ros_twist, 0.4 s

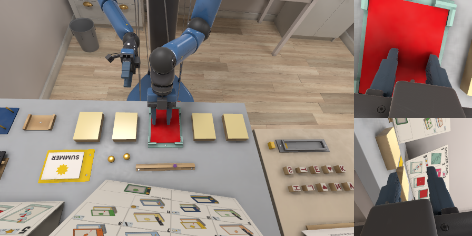R 417 -147 930, 100 0 0, 0 0 100, 40. L 570 -13 890, 40 0 -92, 0 -100 0, 42. Base. Camera 869 -24 1459, -47 11 -87, 4 99 10

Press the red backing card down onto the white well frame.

right_twist: {linear: {x: -0.001, y: 0.000, z: 0.000}, angular: {x: 0.00, y: 0.00, z: 0.00}}
right_gripper: {position: 0.040}
left_twist: {linear: {x: -0.056, y: 0.050, z: 0.042}, angular: {x: 0.01, y: 0.05, z: 0.00}}
left_gripper: {position: 0.042}
cmd_vel: {linear: {x: 0.001, y: 0.000}, angular: {z: 0.000}}
